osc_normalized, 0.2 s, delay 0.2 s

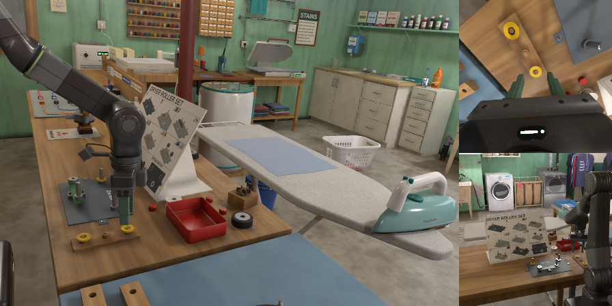R 420 -82 64, 0 0 -100, 39 92 0, 48. Base. Camera 236 -830 501, 49 81 -34, 87 -49 9

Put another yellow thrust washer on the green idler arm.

[0.001, -0.002, -0.071, 0.000, 0.000, 0.000, 0.13, 0.000, 0.000, 0.000]
